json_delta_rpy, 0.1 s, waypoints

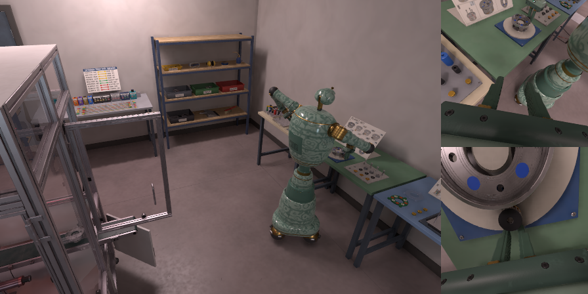R 428 -72 881, 0 3 -100, 100 -2 0, 15. L 183 462 1079, 38 -66 -65, -86 -51 0, 40. Base. Camera -1528 -1557 2198, 35 80 -49, 92 -40 0

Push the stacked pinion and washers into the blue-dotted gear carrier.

{"right": {"position": {"x": 0.4, "y": 1.3, "z": 0.0}, "rotation": {"roll": -0.2, "pitch": 0.1, "yaw": 0.0}, "grip": 0.08}, "left": {"position": {"x": 0.7, "y": 0.6, "z": 0.1}, "rotation": {"roll": -0.7, "pitch": -0.2, "yaw": -0.4}}, "base": {"forward": 0.2, "left": 0.1, "turn_left": 0.0}}
